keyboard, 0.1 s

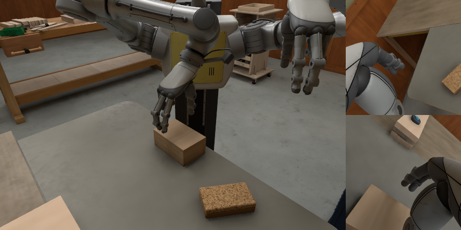R 4 347 554, 0 100 0, -76 0 -65, 95, tips 10 -4 134, 26 107 135, 7 107 135, -11 43 71. L 223 178 442, 0 100 0, 8 0 100, 104, tips 9 10 133, 26 -112 135, 7 -113 135, -11 -43 71. Camera 455, -2 52 86, 100 3 0

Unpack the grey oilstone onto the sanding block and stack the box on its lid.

R> d1 f8 x1
